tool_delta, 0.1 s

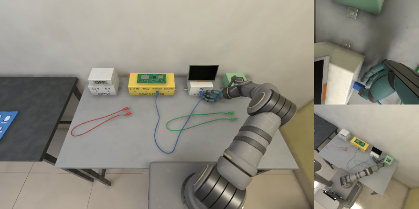R 277 661 558, -86 18 47, 15 98 -11, 13, tips 9 27 103, 18 52 106, 2 54 105. Base. Head 0 54. Camera 708, 0 81 59, 100 0 0

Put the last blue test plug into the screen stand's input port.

R492485472489501494505t502498501i500503499m501503499
